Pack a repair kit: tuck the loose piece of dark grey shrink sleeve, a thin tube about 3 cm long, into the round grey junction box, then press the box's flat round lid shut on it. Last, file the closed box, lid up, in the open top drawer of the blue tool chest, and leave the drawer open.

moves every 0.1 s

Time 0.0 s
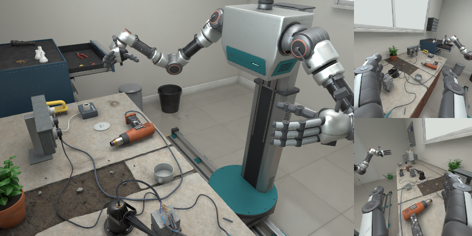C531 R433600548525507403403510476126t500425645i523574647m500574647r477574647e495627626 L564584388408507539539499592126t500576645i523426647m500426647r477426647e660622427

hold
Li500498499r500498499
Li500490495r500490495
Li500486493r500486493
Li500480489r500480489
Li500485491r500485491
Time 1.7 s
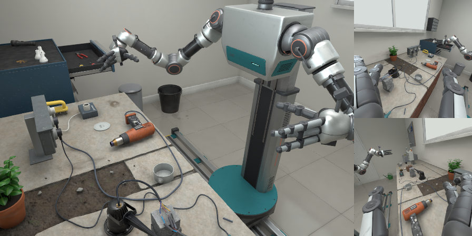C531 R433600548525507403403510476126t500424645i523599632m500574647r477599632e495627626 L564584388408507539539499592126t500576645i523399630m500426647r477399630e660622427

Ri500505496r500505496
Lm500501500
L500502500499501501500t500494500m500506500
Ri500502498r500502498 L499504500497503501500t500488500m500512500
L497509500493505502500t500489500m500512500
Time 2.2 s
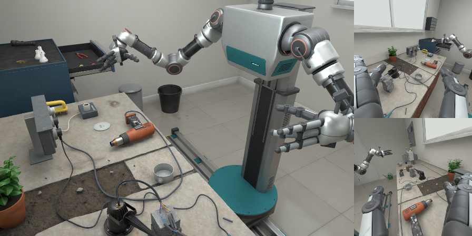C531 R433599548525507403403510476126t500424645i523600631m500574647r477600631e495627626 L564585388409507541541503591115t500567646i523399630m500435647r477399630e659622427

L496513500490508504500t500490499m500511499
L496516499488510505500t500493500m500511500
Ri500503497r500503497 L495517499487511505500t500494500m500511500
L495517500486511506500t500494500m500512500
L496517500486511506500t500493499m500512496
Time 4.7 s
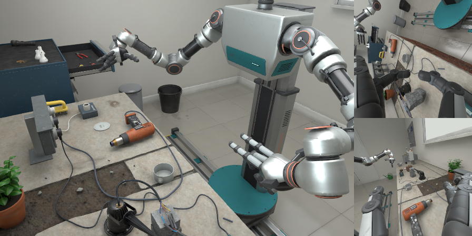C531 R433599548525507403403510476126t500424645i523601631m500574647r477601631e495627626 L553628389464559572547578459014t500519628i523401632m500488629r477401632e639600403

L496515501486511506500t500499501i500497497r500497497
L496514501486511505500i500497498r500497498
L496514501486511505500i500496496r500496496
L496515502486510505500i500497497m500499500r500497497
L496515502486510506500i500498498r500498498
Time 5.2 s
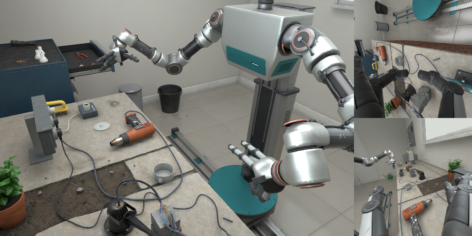C531 R433600548525507403403510476126t500424645i523601631m500574647r477601631e495627626 L551637390471574561528568432017t500518629i523398629m500484631r477398629e637602404

L496515501487511506500
L496515501487511505500
L496515501486511505500
L497515502486511506500
L497515502486511506500
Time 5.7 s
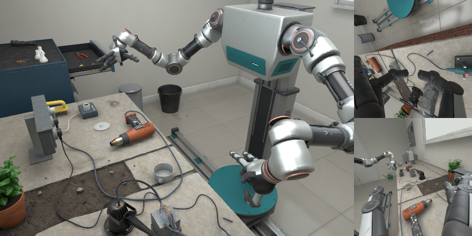C531 R433600548525507403403510476126t500424645i523601631m500574647r477601631e495627626 L549644390474584549507552415017t500518629i523397629m500484631r477397629e638604405

L497517501486510506500
L496519501486510506500
L495522502487511505500
L494525502487511505500
L493529502487510506500
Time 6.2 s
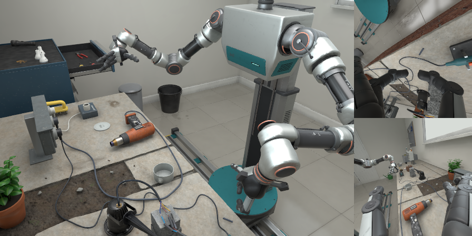C531 R433600548525507403403510476126t500424645i523601631m500574647r477601631e495627626 L547657391473592530482526405018t500518629i523397629m500484631r477397629e641607408

L493531503487510506500
L495527502489508504500
L496519501492506503500
L497511501495503502500
L499504501498501501500
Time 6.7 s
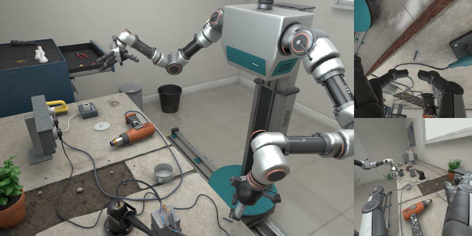C531 R433600548525507403403510476126t500424645i523601631m500574647r477601631e495627626 L544668391470593519470510405018t500518629i523397629m500484631r477397629e642612411

hold
hold
L500501500
L499508500
L498516500
L497524501500501500500
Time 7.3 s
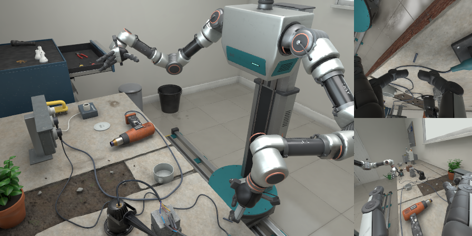C531 R433600548525507403403510476126t500424645i523601631m500574647r477601631e495627626 L544672392470593519470510405018t500518629i523397629m500484631r477397629e641614412

L497528501
L497525502
L498519502500500500500
L499513501
L499508500
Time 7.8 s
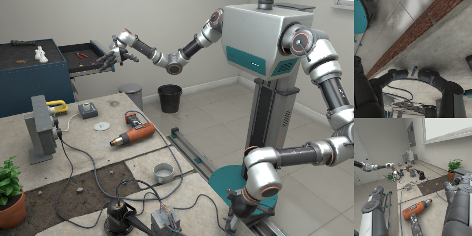C531 R433600548525507403403510476126t500424645i523601631m500574647r477601631e495627626 L543683392470593520469510406017t500518629i523397629m500484631r477397629e638619415

L499504500
hold
L500503501t500501502
hold
Lt500499502m500503500
Lt500497502m500505500
Lm500505500
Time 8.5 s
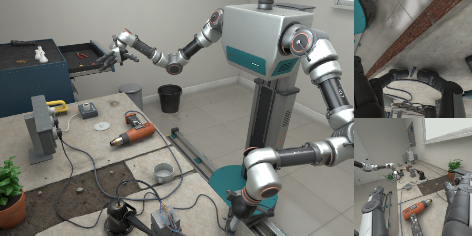C531 R433600548525507403403510476126t500424645i523601631m500574647r477601631e495627626 L542684392470594519469509405013t500516628i523397629m500486631r477397629e638619415

Lt500497501m500505500
L500502502t500497501m500505500
Lm500505500
Lt500497501m500505500
Lt500497501m500504500
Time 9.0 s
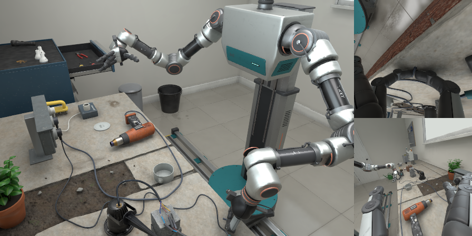C531 R433600548525507403403510476126t500424645i523601631m500574647r477601631e495627626 L542684392470594519469509405002t500512628i523397629m500493631r477397629e638619415

Lt500497501m500503500
Lt500501500m500502499
L500502502t500499499i500503502m500505496r500503502
Lt500497498i500506505m500508495r500506505
L500501501t500496498i500506505m500508495r500506505
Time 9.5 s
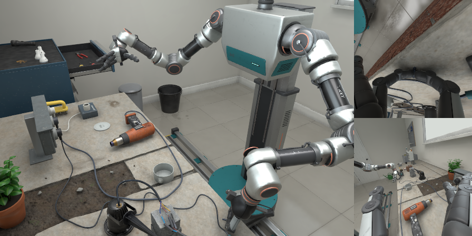C531 R433600548525507403403510476126t500424645i523601630m500574647r477601630e495627626 L542684392470594519469509405000t500512628i523400631m500494631r477400631e638619415

Li500506505r500506505
Li500506505m500508495r500506505
Li500507505r500507505
Li500507504r500507504
Li500507504r500507504
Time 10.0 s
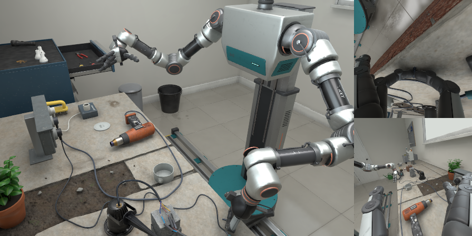C531 R433599548525507403403510476126t500424645i523601630m500574647r477601630e495627626 L542684392470594519469510405000t500512628i523410639m500494631r477410639e638619415

L500500501i500507504r500507504
L500499501i500507504r500507504
L501497500i500507504m500507496r500507504
L501494499t500497499m500505498
L502487499t500498499i500499500m500504498r500499500
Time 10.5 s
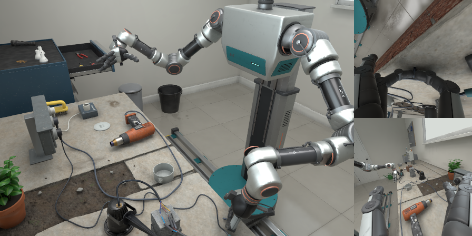C531 R433600548525507403403510476126t500424645i523601630m500574647r477601630e495627626 L543682392470593520469510406000t500512629i523420644m500494631r477420644e638618414

L501480499i500496498r500496498
L497473503500499500500i500494497r500494497
L491471510500497500500i500495497r500495497
L479478522499494500500
L467488532498491499500
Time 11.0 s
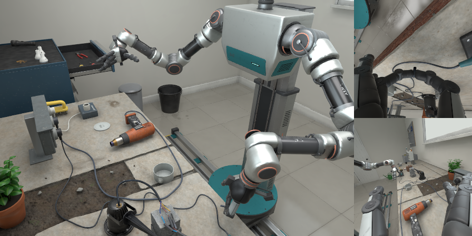C531 R433599548525507403403510476126t500424645i523602630m500574647r477602630e495627626 L538670397469594517474509404000t500512629i523413641m500495631r477413641e638616412

L461493538498490499500
L460493538498489500500e466524515
L461494538498489500500e463524517
L462494539498489499500e460521518
L461493539498489499500e458518519
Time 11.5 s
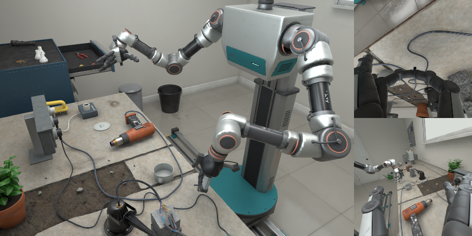C531 R433599548525507403403510476126t500424645i523602630m500574647r477602630e495627626 L517666417469595507494505400000t500512629i523413640m500495631r477413640e619627420

L460493538498489500500e456516521
L461493538498490500500e455513523
L461493538498490500500
L462494537498492500500
L466494534499494500500
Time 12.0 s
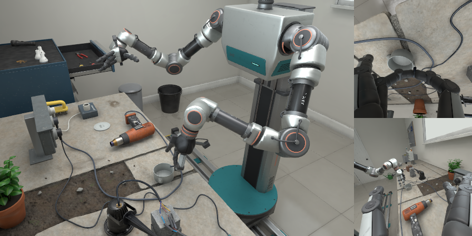C531 R433600548525507403403510476126t500424645i523602630m500574647r477602630e495627626 L496662438469595498513502401000t500512629i523413640m500495631r477413640e595634433

L474495526499496500500
L482497517
L492499508500499500500
hold
L500500500
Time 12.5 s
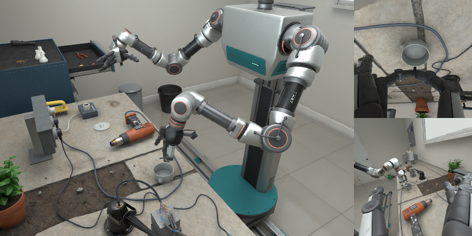C531 R433600548525507403403510476126t500424645i523602630m500574647r477602630e495627626 L488661446469595495517501401000t500512629i523413640m500495631r477413640e585633438

hold
hold
L500506500
L499512499
L498518499
L497522499
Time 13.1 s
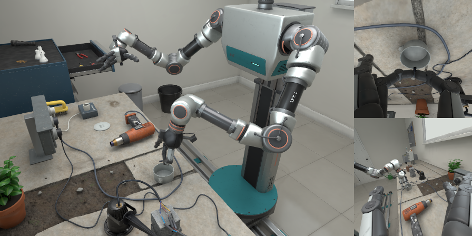C531 R433599548525507403403510476126t500424645i523602630m500574647r477602630e495627626 L487665446469595496517501401000t500512629i523413640m500495631r477413640e586634439

L498523500
L500521500
L501516500
L500510500
L500505500
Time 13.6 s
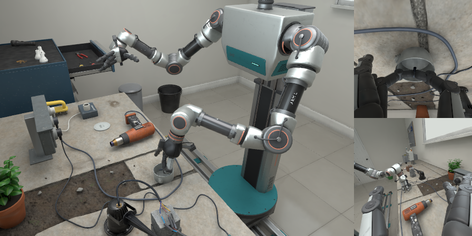C531 R433599548525507403403510476126t500424645i523602630m500574647r477602630e495627626 L487675445469595496517501401000t500512629i523413640m500495631r477413640e588636440

hold
hold
Li500499499m500503498r500499499
Lm500502499
Lt500499500i500499500m500501500r500499500
Lt500501500i500500501m500499500r500500501
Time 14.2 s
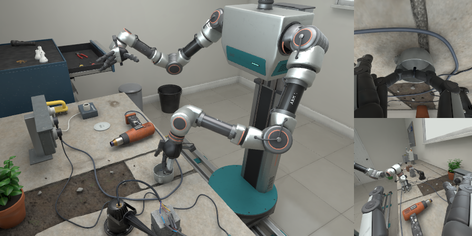C531 R433600548525507403403510476126t500424645i523602630m500574647r477602630e495627626 L487675446469595495517501401000t500512629i523412640m500494631r477412640e588636440

Lt500502500i500501501r500501501
Lt500503500m500497500
Lt500507500i500495496m500491500r500495496
Lt500504500i500491494r500491494
Lt500502500i500489492r500489492
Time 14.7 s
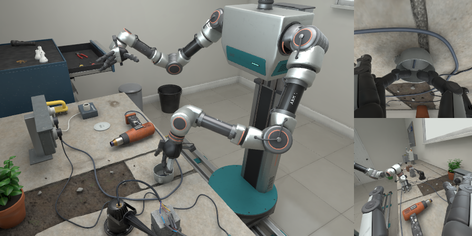C531 R433600548525507403403510476126t500424645i523602630m500574647r477602630e495627626 L487675445469595495517501401012t500517629i523408638m500488631r477408638e588636440

Li500491493r500491493
hold
Li500496496r500496496
Li500496496r500496496
hold
Li500498498r500498498
hold
Rt500503500i500501499m500498500r500501499
R499503500501502499500t500508500m500492500 L500497500i500497498r500497498
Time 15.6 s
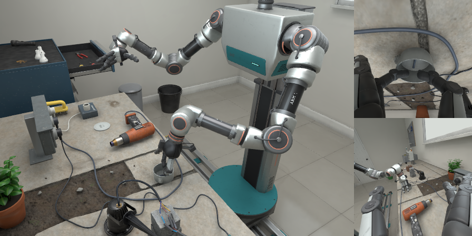C531 R433600548524507403403510476126t500426645i523602630m500572647r477602630e495627626 L487675446469595495517501401015t500517629i523403634m500485631r477403634e588636440

R497507499503505498500t500512500m500488500 L500492500
R495512499506508496500t500511500m500489500 L500487500i500496496r500496496
R494516498508511495500t500509499m500490499 L500482500i500496497r500496497
R493518498510513494500t500507499m500490499 L500477499
R493519498510514494500t500506500m500496500 L502474498e495496497
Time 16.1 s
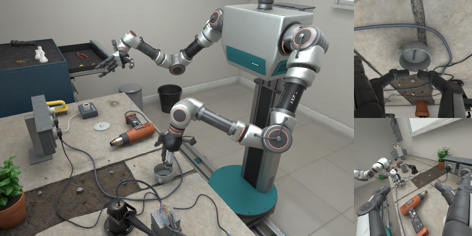C531 R429608547507519402402520497096t500441645i523601630m500554646r477601630e499629630 L487666445469595495517501401015t500517629i523398630m500485631r477398630e586634439

R493518498510514494500t500506500m500496500 L508475494
R493518497510514494500t500498501i500501499m500494501r500501499 L514477490500499500500
R493517497510514494500t500508501i500499501m500478499r500499501 L519481486499498500500
R493517497510514494500t500502500i500502498m500499500r500502498 L523486484499498500500
R493517497510514494500t500504499i500502498r500502498 L524489482499497500500
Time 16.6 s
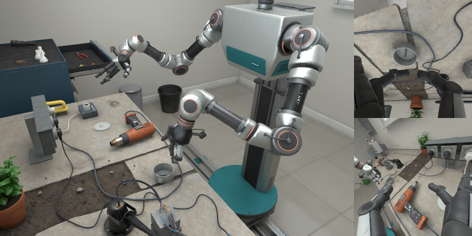C531 R425618545486538408408530526081t500446646i523601631m500544647r477601631e503631634 L496655438469595493520500402015t500517629i523398629m500485631r477398629e592633433

R493516497510514494500m500510500 L523489482499497500500
R493517497510514494500i500503497r500503497 L523488483499497499500
R493517497510513494500i500503497r500503497 L523488483499498499500
R493517497510513494500 L523488482499498500500
R493517496510514494500 L523489483499497500500
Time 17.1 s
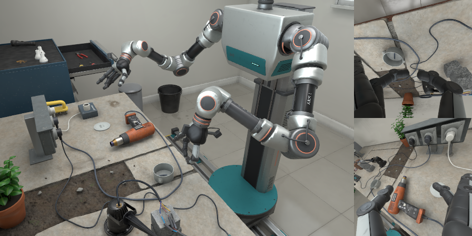C531 R421628544470556423422532554086t500447645i523600631m500551647r477600631e504632631 L509649429469595490524498403015t500517629i523398629m500485631r477398629e602631427

R493517496510514494500 L523489483499497500500e522490483
R492517497510514493500 L523488482499497500500e524484478
R492517496510514494500 L524488483499498500500e526478475
R493517496510514494500 L524488483499498500500e526479478
R493516496510514494500 L523488483499497499500e524484485
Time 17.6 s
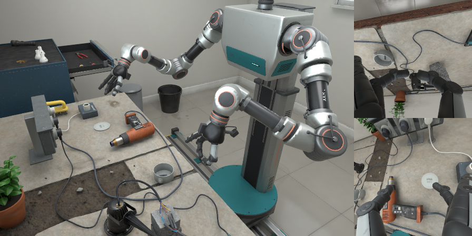C531 R416637543460573444444528578087t500447645i523600631m500551647r477600631e501633623 L522642419469594486529495404015t500517629i523398629m500485631r477398629e616623416

R492517496510514494500 L523489483500497499500
R491517497510513494500 L523488483499497500500
R492518496510513493500 L523488483499498500500
R492518496511514494500 L523488482499498500500
R492518496511514494500 L523489483
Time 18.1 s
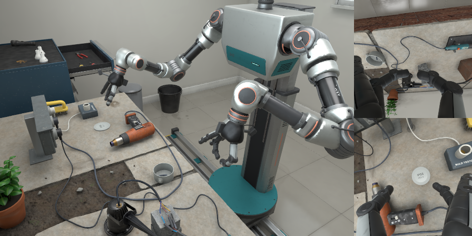C531 R412647541458586470469517593087t500447645i523600631m500551647r477600631e496632610 L535636410470594483534494406015t500517629i523398629m500485631r477398629e629616411

R490520495510514494500 L523489484500498500500
R489523495510514494500 L522489484
R487528495510513494500 L518490486e520488496
R486530495509512495500 L514492489499499500500e515491498
R488526496507509496500 L510495492e511493499
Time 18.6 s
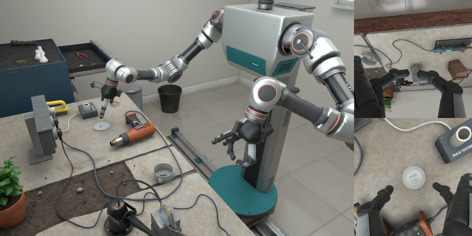C531 R405661539465593495493502600087t500447645i523600631m500551647r477600631e492628594 L545631403470594482536493407015t500517629i523398629m500485631r477398629e641608408

R492518497504506498500 L507496494
R496509499502503499500 L504498498
hold
hold
hold
R499508500
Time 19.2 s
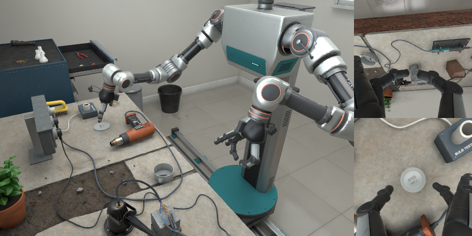C531 R404665539466594499497500600087t500447645i523600631m500551647r477600631e490626589 L546630402470594482536493407015t500517629i523398629m500485631r477398629e643607408

R499516500
R498524500
R497528501
R497524501
R498518500
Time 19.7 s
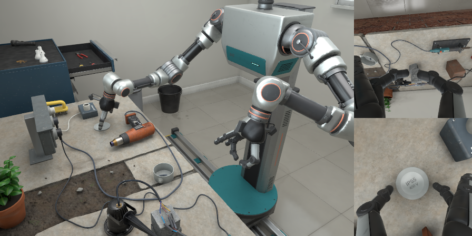C531 R402677539466594499497500600087t500447645i523600631m500551647r477600631e492627588 L546630402470594482536493407015t500517629i523398629m500485631r477398629e643607408

R498512500
R499508500
hold
R500504500
Re499500503
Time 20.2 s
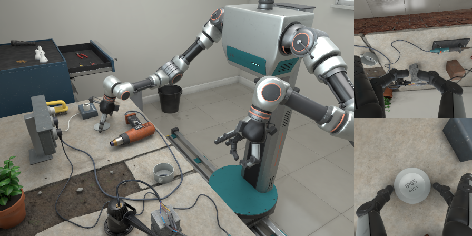C531 R402680539466594499497500600087t500447645i523600631m500551646r477600631e492627587 L546630402470594482536493407015t500517629i523398629m500485631r477398629e643607408

hold
hold
R500502500t500503500i500502498m500497500r500502498
R500500500t500509500m500491500
Rt500512500m500488500
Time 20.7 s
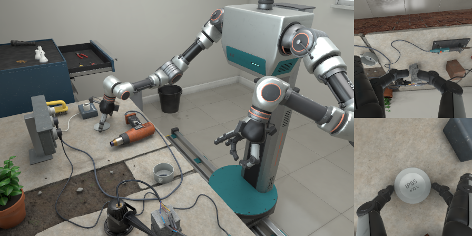C531 R402680539466594499497500600079t500450645i523599632m500547646r477599632e492627588 L546630402470594482536493407015t500517629i523398629m500485631r477398629e643607408

Rm500487500
Rt500499500m500499500
Rt500499500m500495500
Rt500501500i500500499m500492500r500500499
Rt500505500i500499501m500490499r500499501
Ri500498501m500490499r500498501
Rt500506500i500499501m500490499r500499501
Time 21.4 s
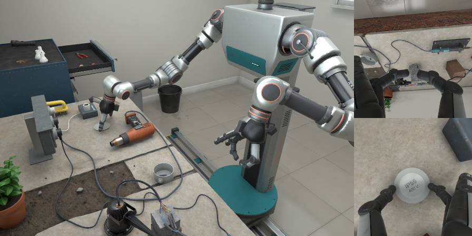C531 R402679539466594499497500600068t500454645i523597634m500539646r477597634e492627588 L546630402470594482536493407015t500517629i523398629m500485631r477398629e643607408

R500501499t500507500m500490500
Rt500507500i500495504m500490499r500495504
Rt500506500i500496503m500490499r500496503
Rt500507499i500496503m500489498r500496503
Rt500508499i500497502m500488498r500497502
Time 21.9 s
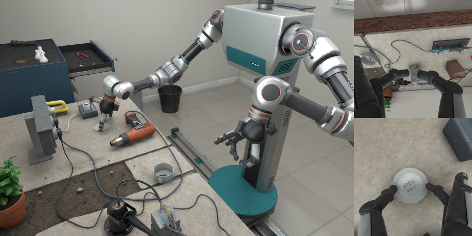C531 R402679539466594499497500600062t500456645i523592638m500536646r477592638e492627588 L546630402470594482536493407015t500517629i523398629m500485631r477398629e643607408

Ri500498501r500498501
hold
R500501500
R500500500
R499497500i500503498r500503498
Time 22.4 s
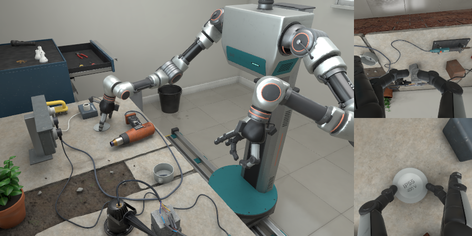C531 R402679539466594499497500600062t500456645i523585642m500536646r477585642e492627588 L546630402470594482536493407015t500517629i523398629m500485631r477398629e643607408

R499494500
R500486500
R502479499
R507472494500497500500
R513468487500495500500
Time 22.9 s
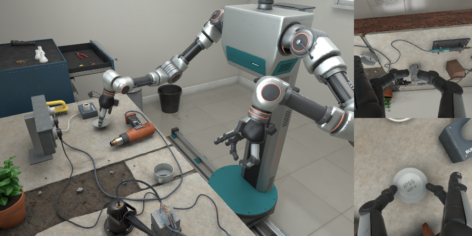C531 R403670538466594499495500600062t500456645i523585642m500536646r477585642e491626589 L546630402470594482536493407015t500517629i523398629m500485631r477398629e643607408

R520467479500492500500e500500499
R526468472500489500500e501500497
R532474467500487500500e504502493
R535482464500486499500e506504490
R537491463500484499500e508506489
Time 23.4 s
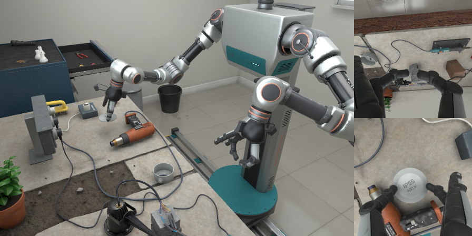C531 R418655523466594492475500597062t500456645i523585642m500536646r477585642e493628586 L546630402470594482536493407015t500517629i523398629m500485631r477398629e643607408

R537498462500483500500e509506489
R537500461500483500500e509505488
R538501461500484499500e509504486
R538501462500484499500e509503485
R537500462500483500500e508502485
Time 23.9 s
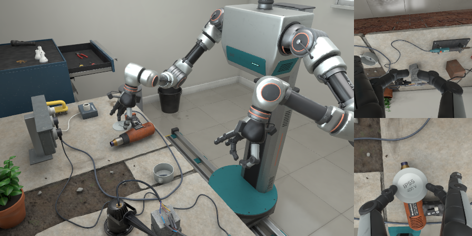C531 R439655502471594482446499584062t500456645i523585642m500536646r477585642e498630579 L546630402470594482536493407015t500517629i523398629m500485631r477398629e643607408

R537500462500483500500e508501483
R537500462500483499500e508500482
R538500461499484499500e508499481
R538502461499485500500e509499480
R537506462500486500500e510499479
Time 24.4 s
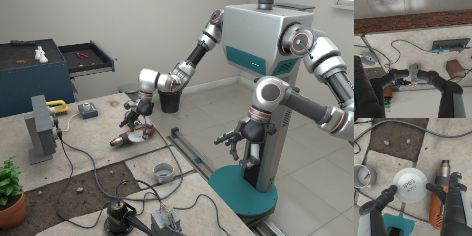C531 R460655480477594474423499564062t500456645i523585642m500536646r477585642e503630569 L546630402470594482536493407015t500517629i523398629m500485631r477398629e643607408

R536509463500488500500e512498478
R534512464500491499500e514498479
R532514468500493499500e514498480
R525511475499495500500
R516507484499497500500
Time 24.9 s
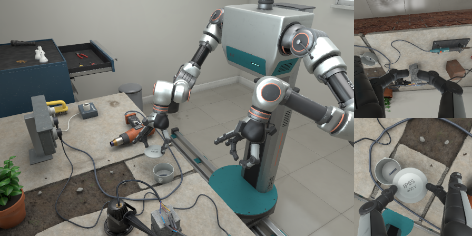C531 R477661462482594471414499551062t500456645i523585642m500536646r477585642e509629558 L546630402470594482536493407015t500517629i523398629m500485631r477398629e643607408

R508504492 L500500500
hold
hold
hold
R503501493
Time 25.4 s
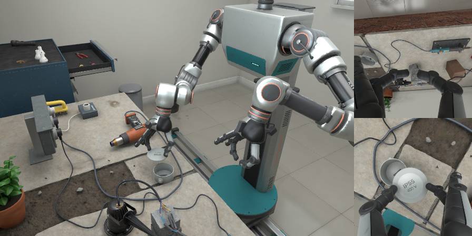C531 R479662460483594471413500550062t500456645i523585642m500536646r477585642e511629557 L546630402470594482536493407015t500517629i523398629m500485631r477398629e643607408

R507503485
R512504475
R515505470
R513509475
R507513485
